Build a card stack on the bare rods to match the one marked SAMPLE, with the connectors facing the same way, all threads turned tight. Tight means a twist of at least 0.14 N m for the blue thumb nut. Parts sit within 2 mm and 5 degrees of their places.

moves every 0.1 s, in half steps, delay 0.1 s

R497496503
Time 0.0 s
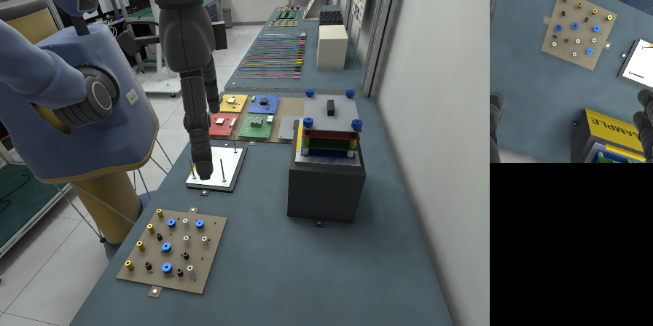C538 R475553343501600501490499600152t500408677i515590678m485590678e363468351

hold
hold
R498498501
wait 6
B495500500
B482500500
B469500500
B465500500
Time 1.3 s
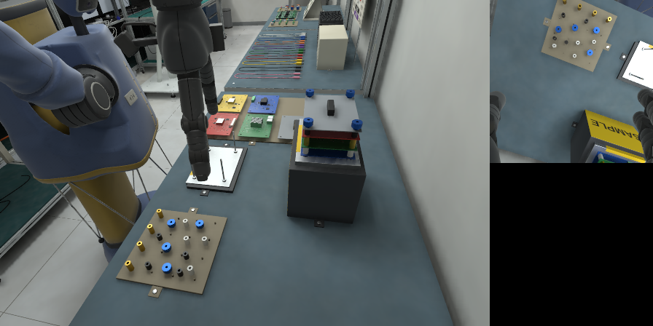C538 R471554343500600501490499600152t500408677i515590678m485590678e355468351

B471500500
B484500500
hold
hold
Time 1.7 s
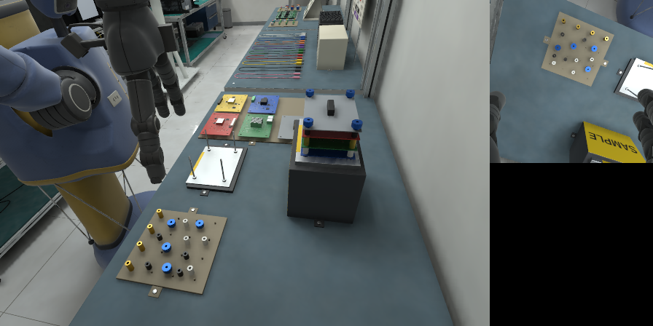C538 R459553342501600501490499600152t500408677i515590678m485590678e348468350

hold
hold
hold
hold
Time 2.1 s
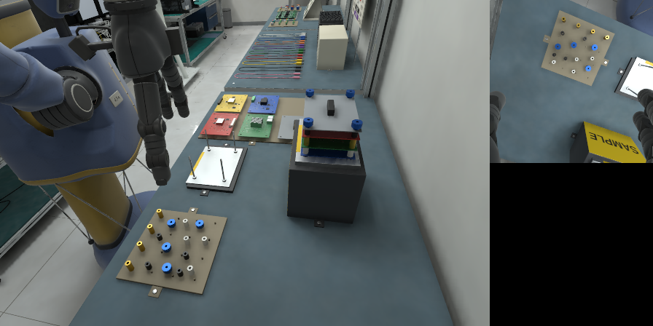C538 R460553342501600501490499600152t500408677i515590678m485590678e348468350

hold
hold
hold
hold
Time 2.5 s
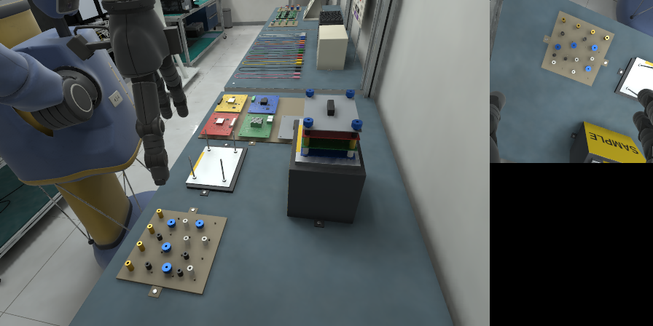C538 R460553342501600501490499600152t500408677i515590678m485590678e348468350

Re501502491
hold
Re502498487
Re503496484
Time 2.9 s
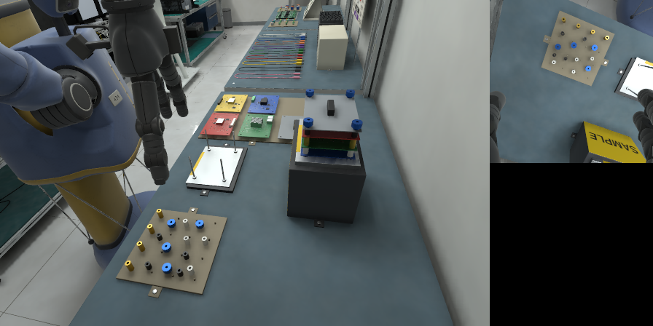C538 R460553342501600501490499600152t500408677i515590678m485590678e348467349

Re503494482
R497500503e501496483
Re501494483
Re503494482
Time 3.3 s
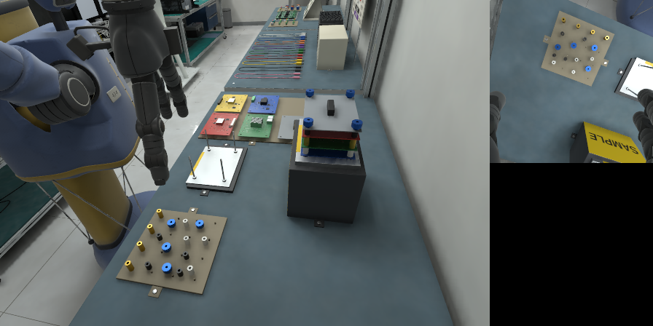C538 R460553342501600501490499600152t500408677i515590678m485590678e348465346

Re502494480
Re501492479
R496498501e501490479
Re503490476
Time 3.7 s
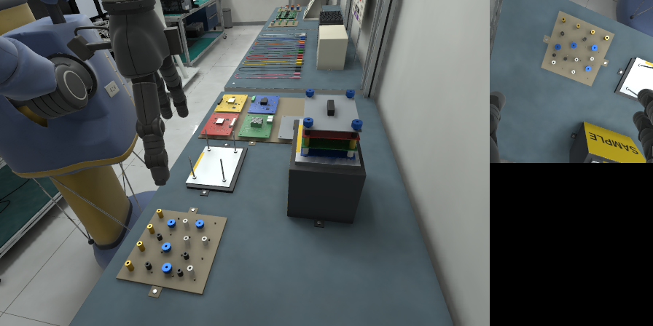C538 R460553342501600501490499600152t500408677i515590678m485590678e348463343

Re503490476
Re503488476
Re503488476
Re505486475
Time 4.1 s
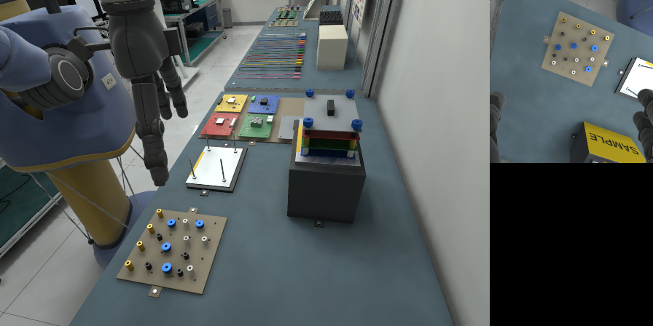C538 R460553342501600501491499600152t500408677i515590678m485590678e348459339

Re505486475
Re505486475
Re505486475
Re507486475
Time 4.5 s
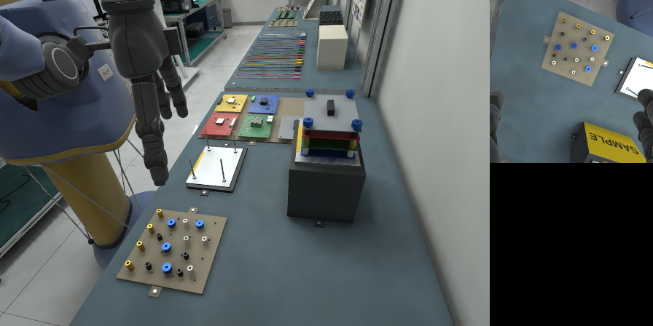C538 R460553342501600501490499600152t500408677i515590678m485590678e349455335

Re507486475
Re505486475
Re505486477
Re506486479
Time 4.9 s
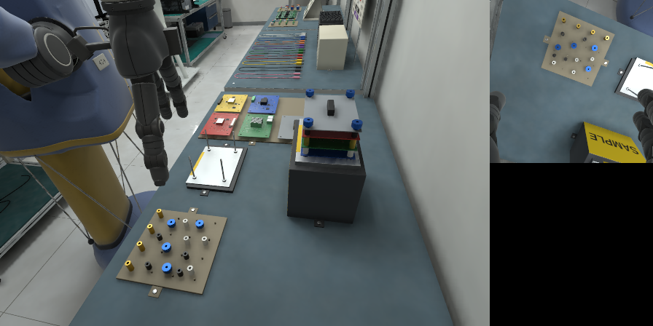C538 R460553342501600501490499600152t500408677i515590678m485590678e350451330

R497496503e506486479
Re506486479
Re508486479
Re508486479
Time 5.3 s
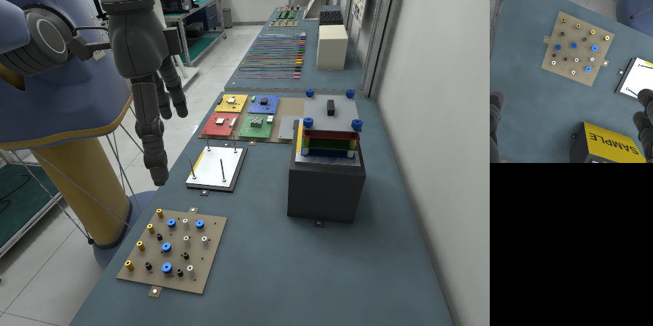C538 R460553342501600501490499600152t500408677i515590678m485590678e352447327

Re508486479
Re508484480
Re508486480
Re508488480
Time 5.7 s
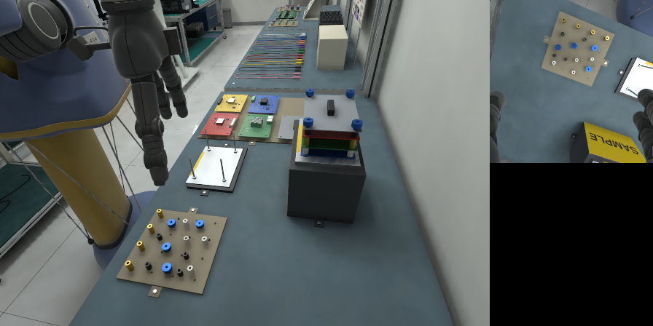C538 R460554342500600501490499600152t500408677i515590678m485590678e354442323

R496496501e506486481
Re507484483
Re509486482
Re509486482
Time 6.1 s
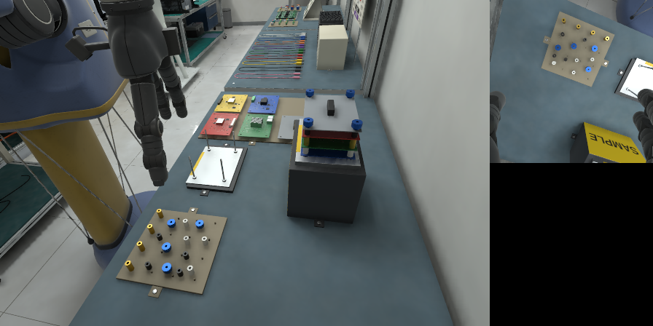C538 R460554342500600501491499600152t500408677i515590678m485590678e355438320

Re509486482
R497496503e510486484
Re510486484
Re510486484
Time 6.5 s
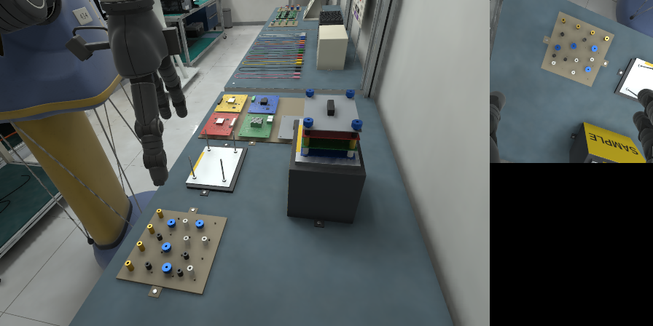C538 R460553342500600501491499600152t500408677i515590678m485590678e358434317

Re510486484
Re510486484
Re510486484
Re510486484
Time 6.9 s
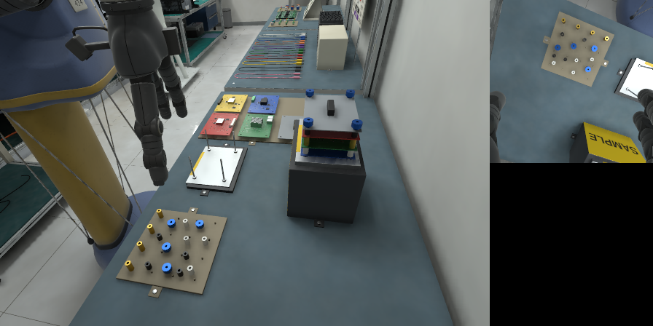C538 R460553342501600501491499600152t500408677i515590678m485590678e360430314

R497496503e510486486
Re510486486
Re508488487
Re507492489
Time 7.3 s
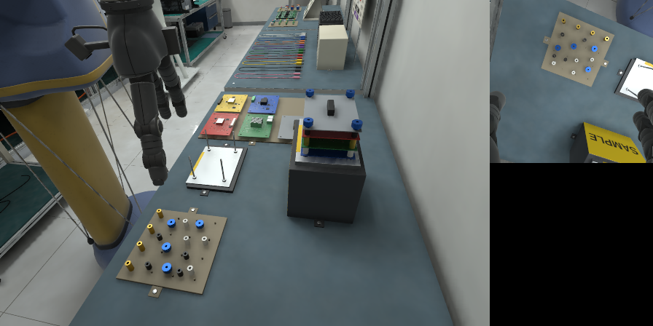C538 R460553342501600501491499600152t500408677i515590678m485590678e363426312

Re507494489
R496494501e505492490
Re506492492
R497496503e506496492
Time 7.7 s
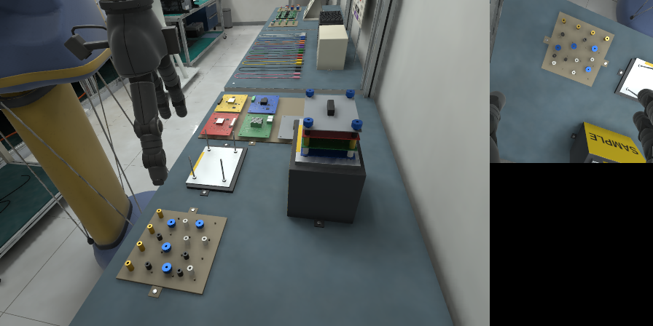C538 R460553342501600501491499600152t500408677i515590678m485590678e364423311

Re506498492
hold
Re503498495
hold
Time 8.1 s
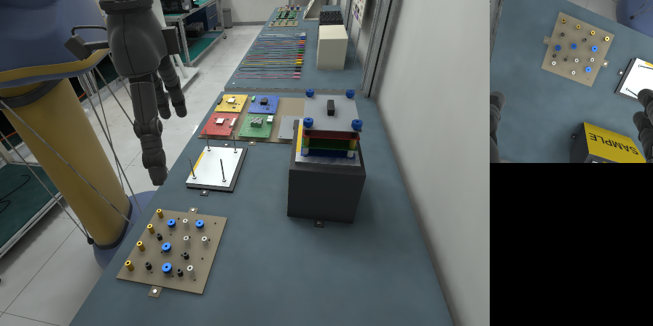C538 R460553342501600501491499600152t500408677i515590678m485590678e365422310

Re503498495
hold
R499494503
hold
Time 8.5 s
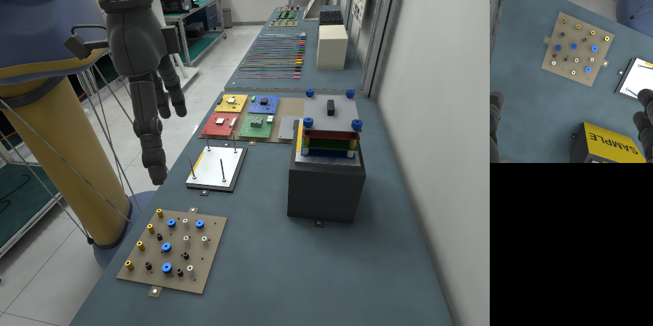C538 R460553342501600501491499600152t500408677i515590678m485590678e366422309

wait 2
Re503502495
R497498503
Re506498494
Re508496491
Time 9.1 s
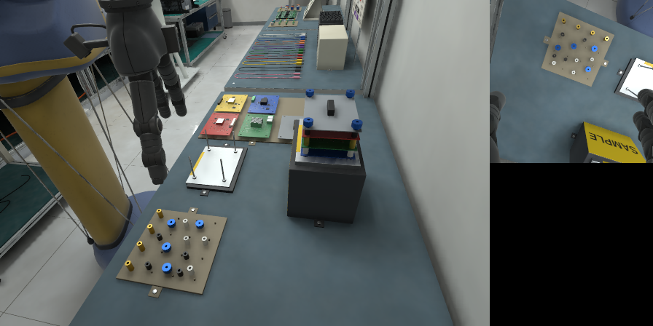C538 R460553342501600501491499600152t500408677i515590678m485590678e366421309

Re510492491
Re510492491
Re510492491
Re509492489
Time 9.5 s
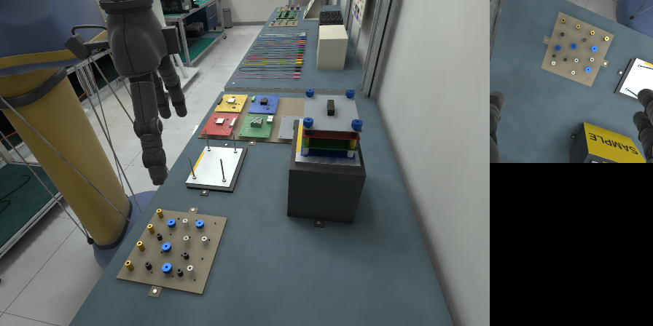C538 R460553342500600501491499600152t500408677i515590678m485590678e368418307

Re509492489
Re509492489
R499496503e510494491
Re508494491
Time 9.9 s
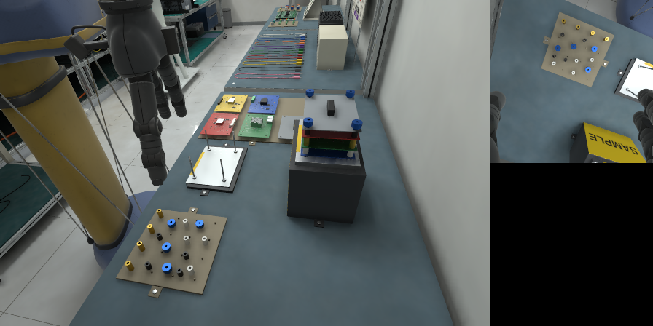C538 R460553342500600501491499600152t500408677i515590678m485590678e371416305

Re504496494
R497496503e503498495
hold
hold
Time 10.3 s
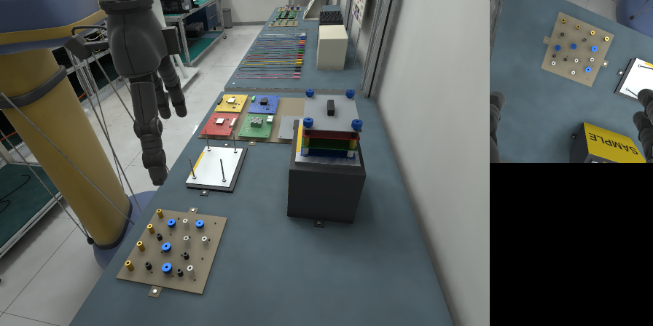C538 R460553342501600501491499600152t500408677i515590678m485590678e372415304

hold
hold
hold
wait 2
R496498506
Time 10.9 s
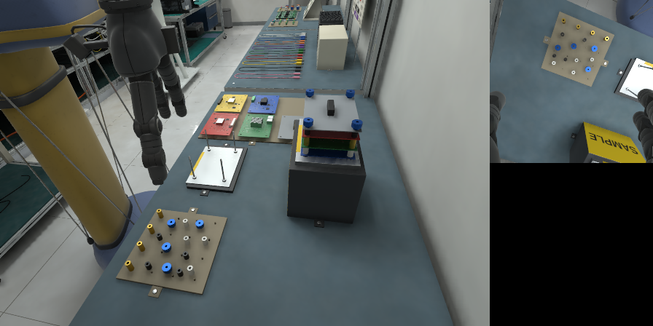C538 R460553342501600501491500600152t500408677i515590678m485590678e372415304

R492504509e496518493
R490512514502502499500e494534489
R489518518502506499500e491540486
R486522521502506499500e491546486
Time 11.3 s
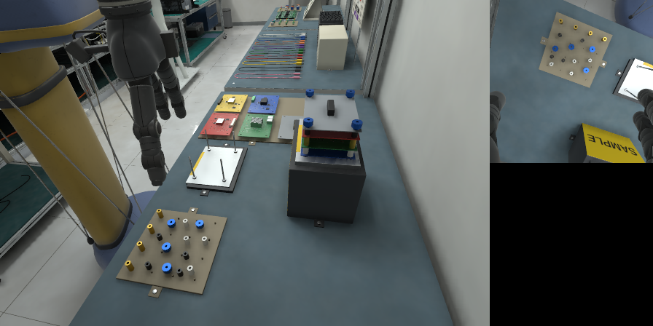C538 R459556344501600502493499600152t500408677i515590678m485590678e370420303

R484526528502506499500e493558485
R485530537503506501500e497566484
R486532540502506499500e498568486
R488534546502506499500e500572487
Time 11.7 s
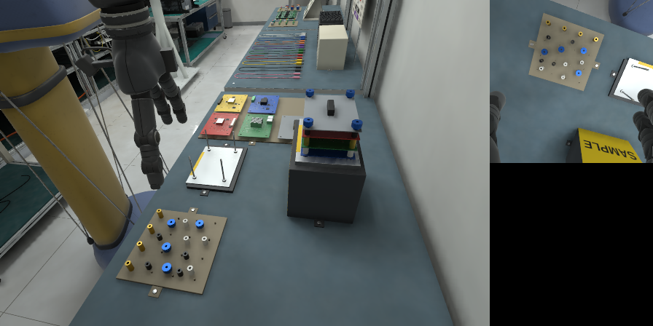C538 R456563351501600503497497600152t500408677i515590678m485590678e369433299

R489534552504504499500e503576491
R491534557504504499500e506580494
R495530563e516580497
R496530564502502499500e518578496
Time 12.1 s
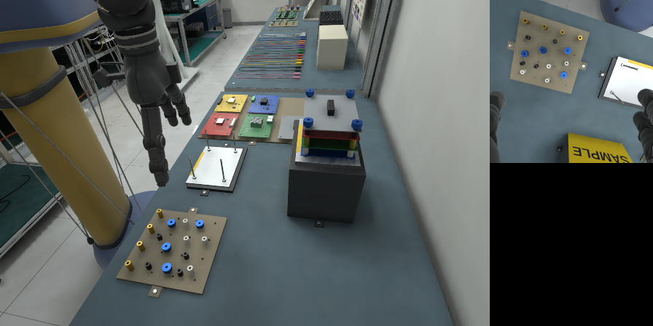C538 R454571363502600506500494600152t500408677i515590678m485590678e371451298

R500526563504502499500
R503522566
R501518567501498497500e525566507
R505514559501498496500e523548507
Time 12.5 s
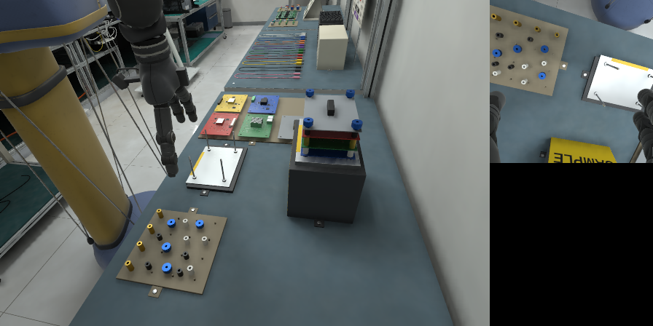C538 R455577377503600508501492600152t500408677i515590678m485590678e376468299

R506510557e526546508
R503510554501498497500
R504504545501498497500
R504502537501498497500
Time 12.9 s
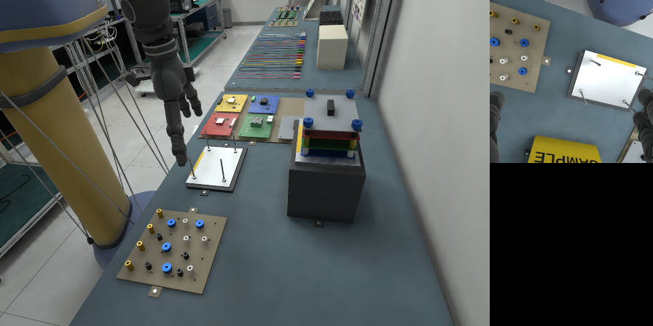C538 R456579388505599509499491600152t500408677i515590678m485590678e382478301

R502500527
R500500519
R499498511e499492496
hold
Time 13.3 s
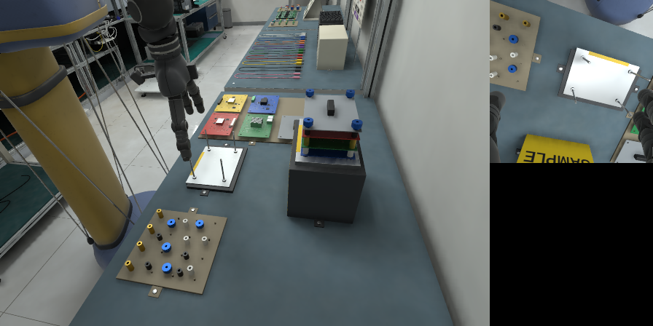C538 R457580392506599509499491600152t500408677i515590678m485590678e385482302

hold
hold
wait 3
R495494504
hold
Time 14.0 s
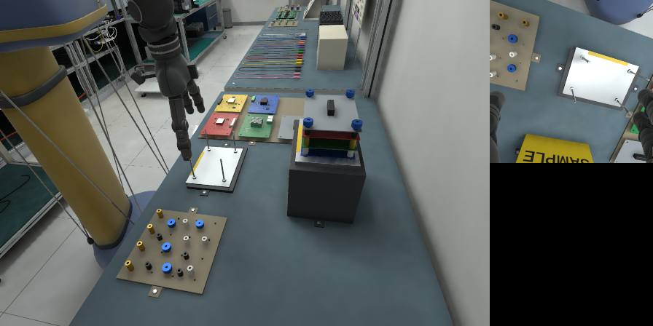C538 R457580392506599509499491600152t500408677i515590678m485590678e385481302

hold
hold
R504498520t500507500i500494500m500494500
R511502534t500512500i500488500m500488500e526522510
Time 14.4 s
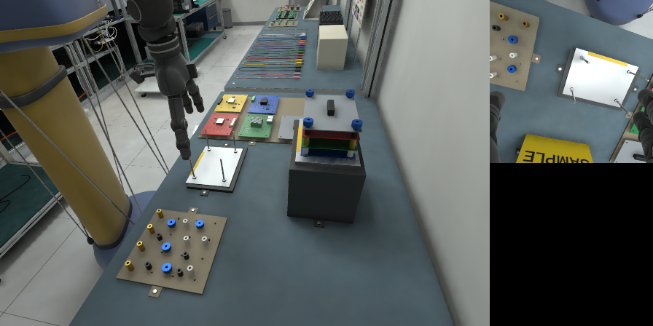C538 R457579393506599509499491600152t500410677i515589678m485589678e386483303

R516504543500502500500t500511500i500489500m500489500e537528515
R517504541t500509499i500490499m500490499e535532518
R514504544498502501500t500507499i500489499m500489499e544524519
R514502544t500506500i500489500m500489500e548508518
